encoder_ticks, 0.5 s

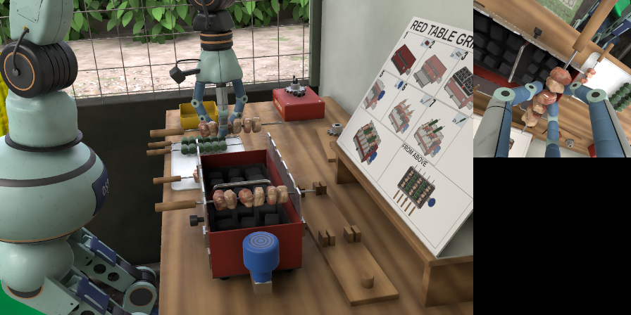R joints 28 7 116 5 49 -121, 343 -190 194, -1 -1 -100, 0 100 -1, 32, tips 0 -26 147, 19 13 146, -19 13 146. Torso joints 252. Base. Camera 279 -1024 507, 10 90 -42, 99 -13 -5
2369,2131,3370,2100,2601,674,32,0,-26,147,19,13,146,-19,13,146,252,0,0,2048

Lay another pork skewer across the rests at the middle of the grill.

2464,2219,3268,2103,2614,579,17,0,-20,144,18,9,145,-17,9,145,252,0,0,2048
